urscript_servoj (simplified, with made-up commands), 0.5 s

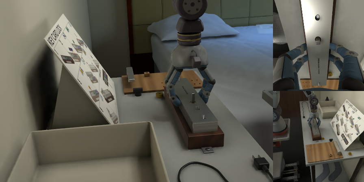R joints 3 14 138 -1 29 -2, 659 -20 861, 0 -1 -100, 100 1 0, 54, tips 19 -35 146, 18 35 146, -18 35 146, -18 -36 146. Torso joints 341. Camera 855 799 1205, -6 -93 -36, -99 9 -5
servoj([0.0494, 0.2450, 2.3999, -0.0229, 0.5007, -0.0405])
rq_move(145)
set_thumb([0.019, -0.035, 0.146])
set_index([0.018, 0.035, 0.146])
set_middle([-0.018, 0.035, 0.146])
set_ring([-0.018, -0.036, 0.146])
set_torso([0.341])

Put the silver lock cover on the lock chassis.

servoj([0.0487, 0.2114, 2.3870, -0.0233, 0.5508, -0.0398])
rq_move(107)
set_thumb([0.019, -0.045, 0.146])
set_index([0.018, 0.045, 0.146])
set_middle([-0.018, 0.045, 0.146])
set_ring([-0.018, -0.044, 0.146])
